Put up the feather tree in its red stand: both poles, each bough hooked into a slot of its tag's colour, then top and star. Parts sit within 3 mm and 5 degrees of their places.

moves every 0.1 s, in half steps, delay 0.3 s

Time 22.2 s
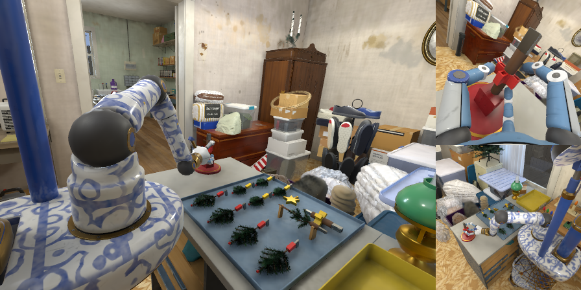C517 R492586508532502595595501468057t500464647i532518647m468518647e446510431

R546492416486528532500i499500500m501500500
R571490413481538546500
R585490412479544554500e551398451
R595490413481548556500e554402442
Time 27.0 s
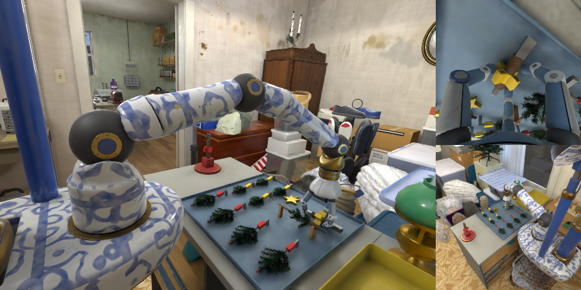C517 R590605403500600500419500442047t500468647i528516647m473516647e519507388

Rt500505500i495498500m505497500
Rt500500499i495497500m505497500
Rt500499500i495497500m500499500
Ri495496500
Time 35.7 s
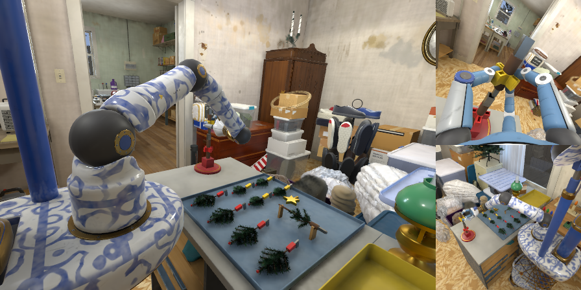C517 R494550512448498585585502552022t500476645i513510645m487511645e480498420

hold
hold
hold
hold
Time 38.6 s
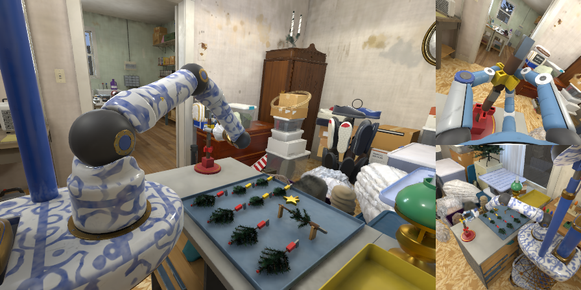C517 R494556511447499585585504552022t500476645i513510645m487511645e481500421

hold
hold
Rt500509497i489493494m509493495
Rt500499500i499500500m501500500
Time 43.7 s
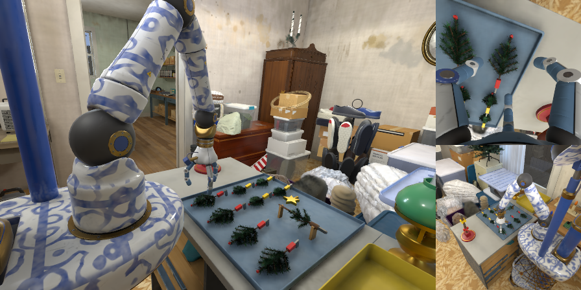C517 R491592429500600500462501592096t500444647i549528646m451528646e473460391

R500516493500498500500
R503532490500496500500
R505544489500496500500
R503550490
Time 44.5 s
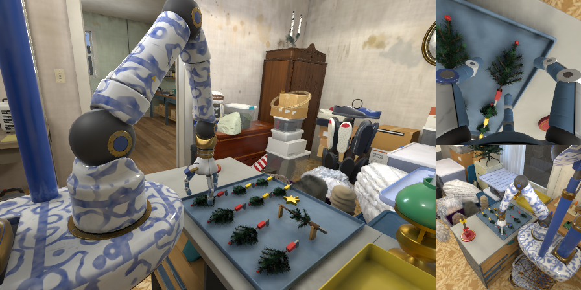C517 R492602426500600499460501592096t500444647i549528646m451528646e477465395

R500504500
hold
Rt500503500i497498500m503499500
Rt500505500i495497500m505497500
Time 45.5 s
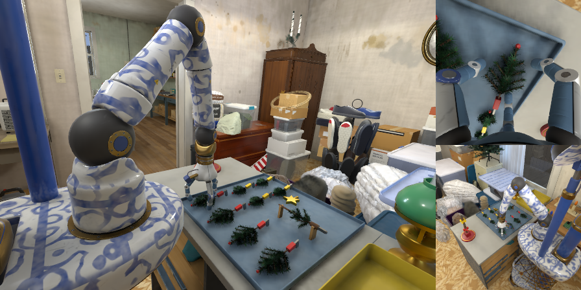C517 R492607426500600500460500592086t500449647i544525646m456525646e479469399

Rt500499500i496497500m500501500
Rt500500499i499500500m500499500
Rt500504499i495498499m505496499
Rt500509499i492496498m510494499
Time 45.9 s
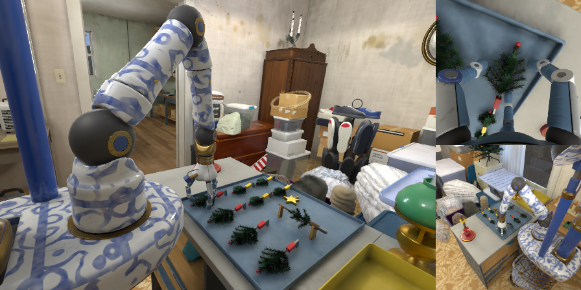C517 R492607426500600500460500592078t500452647i539522647m459524647e479469399

Ri492495498
hold
R500496500m508494499
R500484500
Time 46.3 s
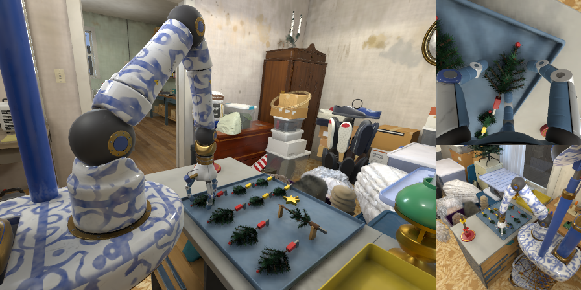C517 R492607426500600500460500592076t500452646i538522647m460523646e479469399

R500464500
R500436500
R500418500
R500426500
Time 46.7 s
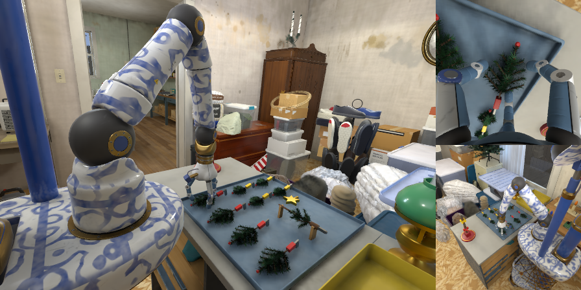C517 R492606426500600500460500592075t500453646i537522646m460524647e479468398

R500448500
R503474500
hold
hold
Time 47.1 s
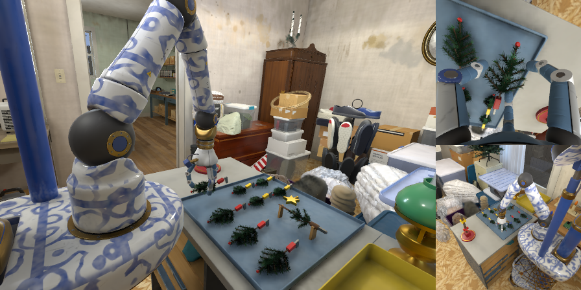C517 R492591426500600500460500592075t500453646i537522646m460524647e474459389

hold
Rm508493499 B500502500
B500509500
R498500501 B501519500
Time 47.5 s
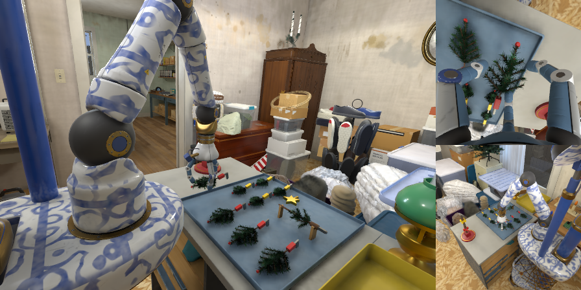C517 R492588426500600500460500592075t500453646i537522646m460524647e473458386

B501529500
B501537501
B501543501
B501547501
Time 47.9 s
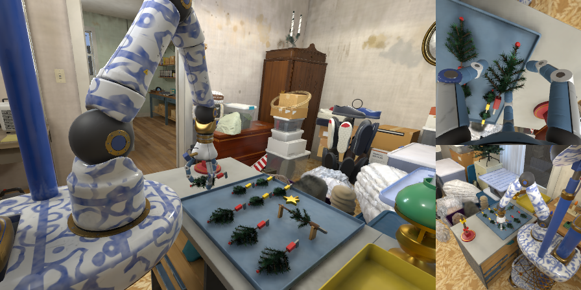C517 R490588429500600500460500592075t500453646i537521646m460523647e471458390

B501548500
B502546500
B502542500
B501536501
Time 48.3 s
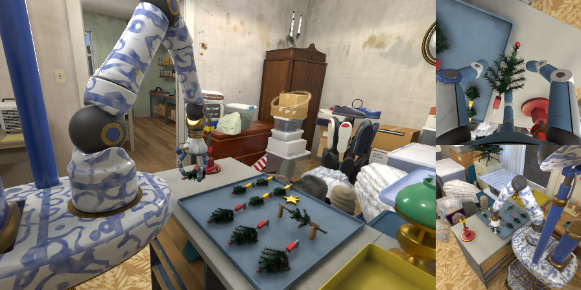C517 R480588444500600500460500592075t500453646i537521646m460523647e461458404

B500528500
B500518500
Ri494495499 B500508500
hold
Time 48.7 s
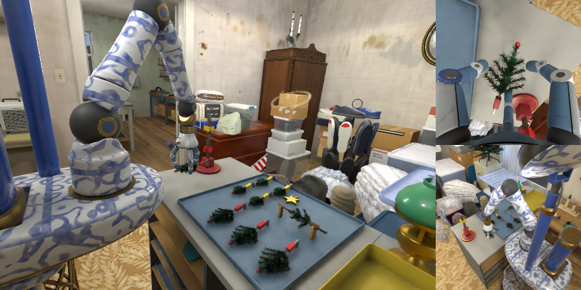C517 R471588458500600499460501592075t500453646i537521646m460523647e451458419

hold
hold
hold
R497494520501512502500
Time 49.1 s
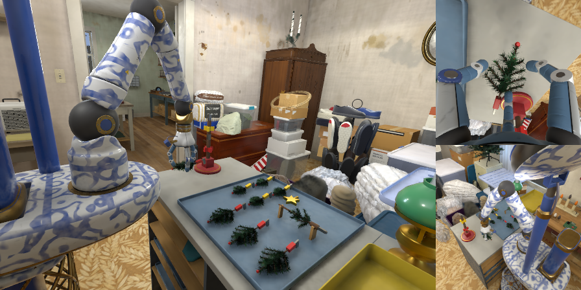C517 R467588463500600499460501591075t500453646i537521646m460523647e448458423

R491488543501528504500
R484484578500552510500m507493498
R479478606499570516500
R475474621498580518500
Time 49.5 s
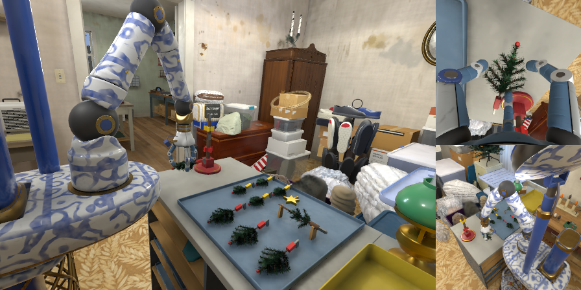C517 R467588464500600500462500593075t500453646i538521646m460523647e448458423

R475472623497584520500
R477468622497582520500
R481466622497578520500
R491462622497574517500
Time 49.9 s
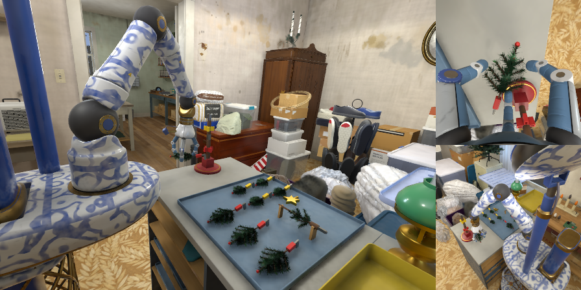C517 R463583484490600500507500600075t500452647i538521646m460523646e447463432

R503460621498570514500
R522462617500564510500
R542466610502558506500
R558478589503546500500
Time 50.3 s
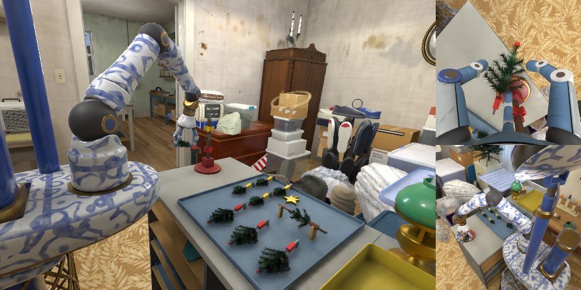C517 R459576510479598505560509580075t500452647i538521646m460523646e447472443

R566488566505532497500
R556496541505520494500
R539500521504512495500
R520502508
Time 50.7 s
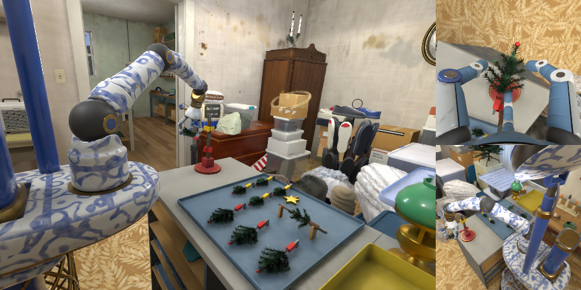C517 R466569532478597513586513549075t500452647i538521646m460523646e449486453

R510500503
R503500500
R500500500502500499500
Ri495495499m507493499
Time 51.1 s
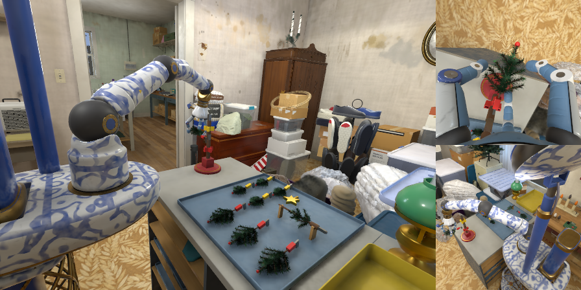C517 R474569538482597516591510540075t500452647i538521646m460523646e452493456

hold
R500500497
R500504490
R497508482
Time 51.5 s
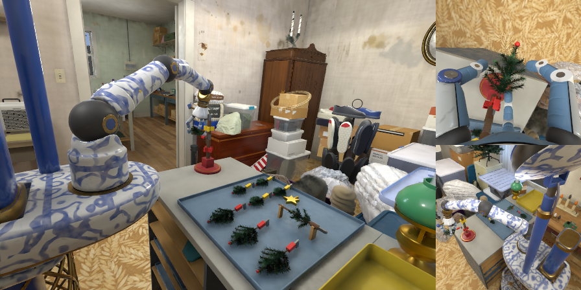C517 R475569539482597517591509540075t500452647i538521646m460523646e452492456

R498510484
R500510490
R504508495
R504508495
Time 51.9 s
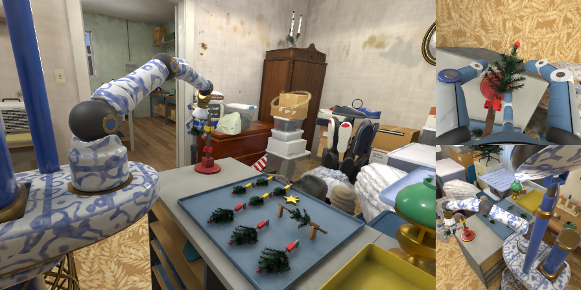C517 R474570537482597518591509540075t500452647i538521646m460523646e451490455

R503510498
R502512499
hold
R500502500
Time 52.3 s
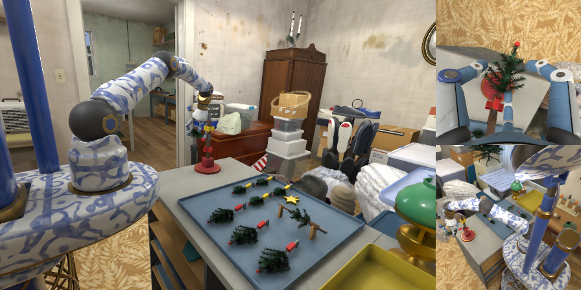C517 R475572535482597517591509540075t500452647i538521646m460523646e451489454

hold
hold
R500510500
R499520498
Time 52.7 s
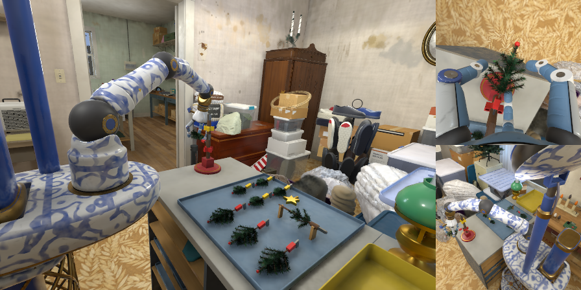C517 R475574535482597518591509540075t500452647i538521646m460523646e452490454

R499522498
R500516500t500506499i496497499m505494499
R500508500t500502500i499499500m502498500
Rt500499500i501500500m499500500
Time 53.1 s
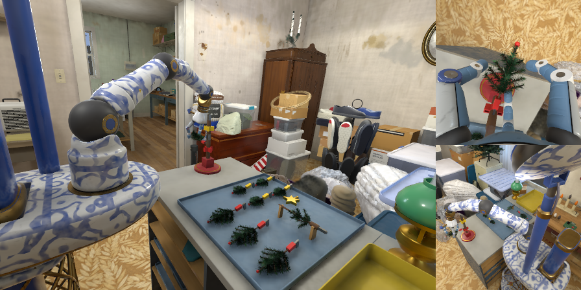C517 R475576535482597517591509540075t500452647i538521646m460523646e452491455

Rt500499500i501501500m499501500
Rt500498500i502501500m498501500
R500500500t500498500i502501500m498501500
Rt500497500i504502500m497502500
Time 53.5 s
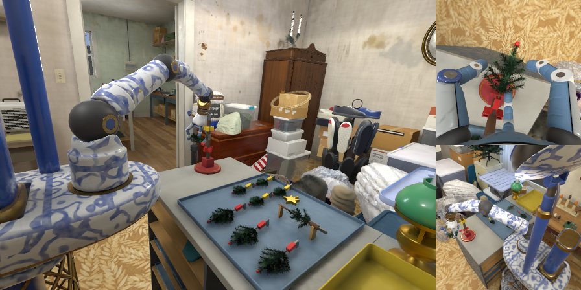C517 R475578535482597517591509540077t500451647i538521647m460523646e452492455

Rt500498500i504502500
Rt500499500i504503500
hold
Ri502502500
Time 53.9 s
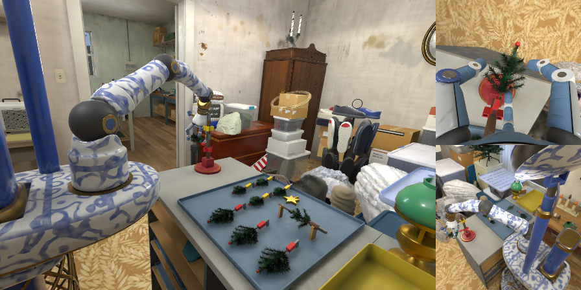C517 R475578535482597518591509540081t500449647i540522646m458524646e452492455

Rt500501500
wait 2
R500486500t500496500i504503500m496502500
R498470501
R494448502500498500500t500496500
R486436498499494498500
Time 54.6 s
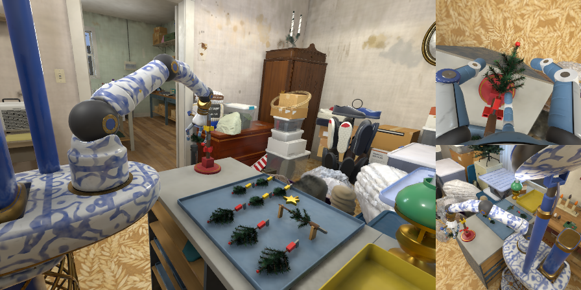C517 R475578535482597518591509540086t500449647i545525647m456526646e452492455

R469438488497486492500
R451450473498474487500
R438458448497458482500
R437464422495448479500
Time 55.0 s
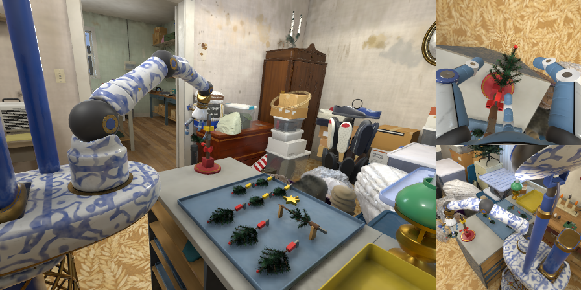C517 R474569535483597517590509542095t500444647i548528647m452527646e451488454

R454474398494442477500
R476486380495440479500
R502498368494444485500
R520506366494450487500
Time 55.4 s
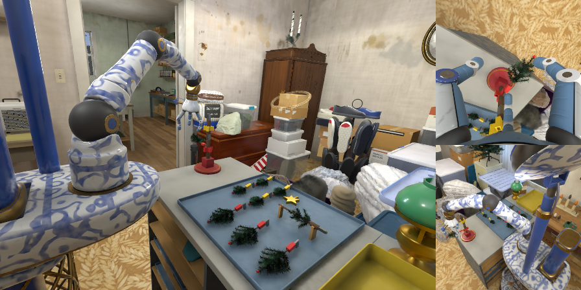C517 R462560525491599512576499564095t500444647i548528647m452528646e441472445

R535514370493456490500
R543520371493462493500
R553524374492468496500
R558528378493472497500
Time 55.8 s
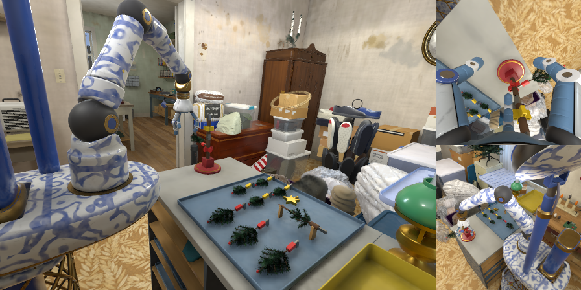C517 R461559499500600508545493589095t500444647i548528647m452527646e436457427

R562530380493474497500
R562532380493478497500
R564532383494480499500e516496474
R565534385494482499500
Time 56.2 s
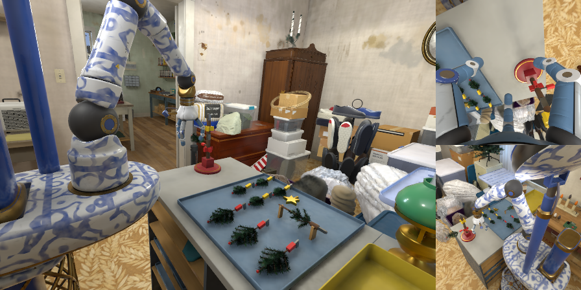C517 R471564473502600505521494598095t500444647i548528647m452527646e438451414

R568534385494484499500
R569536387496484501500
R570536389496484501500
R569538387496482501500
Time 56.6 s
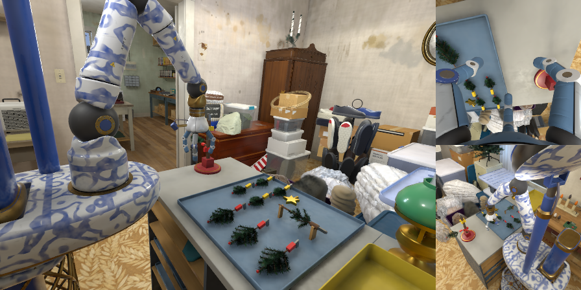C517 R484571448502600503505497600095t500444647i548528647m452527646e442450408

R570538389496480501500
R570540389497478500500
R570540389498476501500
R569538387498474501500
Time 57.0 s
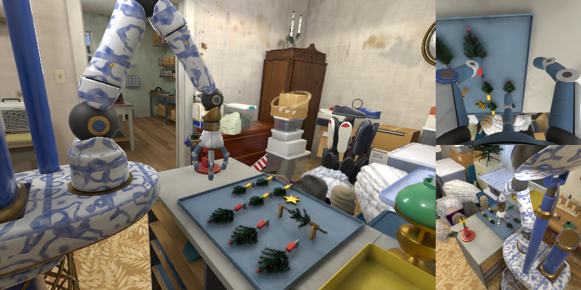C517 R498578425501600501493499600095t500444647i548528647m452527646e452452404

R568536388497472500500
R563534392499472498500
R547528415499476498500e544528459
R531518441499484498500
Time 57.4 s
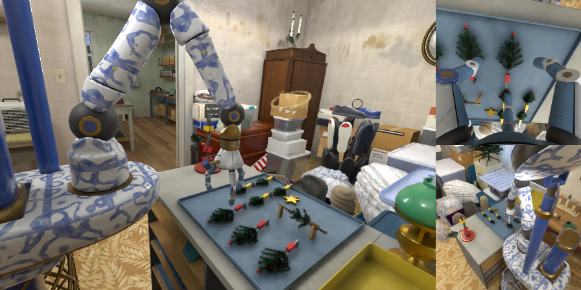C517 R513586402499600501476499597095t500444647i548528647m452527646e467458396

R516508471
R506502491499498498500
hold
hold
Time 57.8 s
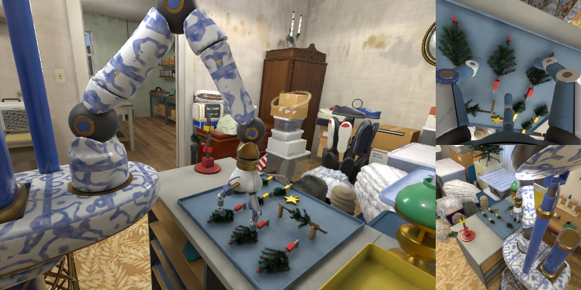C517 R523592384499600500460499592095t500444647i548528647m452527646e477463386

hold
R501508502
R501518502
R504534502
